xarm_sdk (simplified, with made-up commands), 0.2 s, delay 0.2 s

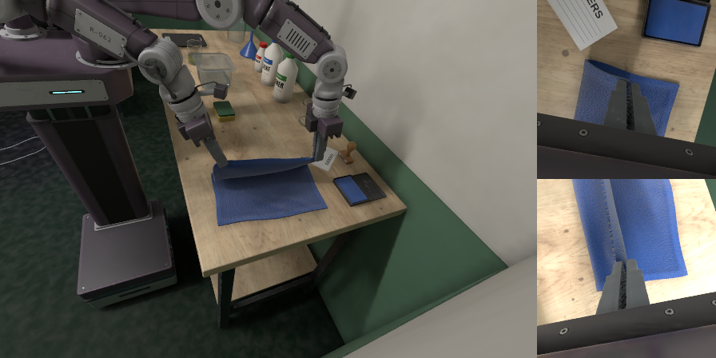R 323 398 116, 18 40 -90, 98 -10 15, 4. L 359 677 109, 9 15 -98, 99 -7 8, 4. Camera 781 271 574, -58 36 -73, 37 92 15
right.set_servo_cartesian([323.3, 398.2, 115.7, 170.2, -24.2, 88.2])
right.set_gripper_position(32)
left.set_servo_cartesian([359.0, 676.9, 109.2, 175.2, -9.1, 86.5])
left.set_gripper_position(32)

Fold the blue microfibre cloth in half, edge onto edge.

right.set_servo_cartesian([387.1, 394.9, 64.2, 163.8, -31.7, 89.6])
right.set_gripper_position(49)
left.set_servo_cartesian([428.8, 673.7, 62.3, 169.6, -16.3, 86.1])
left.set_gripper_position(15)
